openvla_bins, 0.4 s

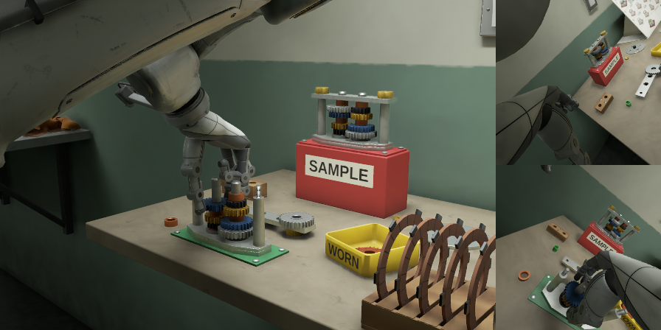R -48 51 829, 1 97 22, 70 -17 70, 53, tips 13 16 134, 26 85 135, 7 86 135, -11 43 69. L -164 -126 1058, 1 97 22, -92 10 -38, 104, tips 9 10 133, 25 -112 135, 6 -113 135, -11 -113 131. Camera 303, -1 -97 -23

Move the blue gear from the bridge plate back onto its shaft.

128 125 127 128 128 128 130 128 128 128 128 128 128 128 128 128 128 128 129 128 128 128 128 128 128 255 128 128 128 128 128 128 128 128 128 128 128 128
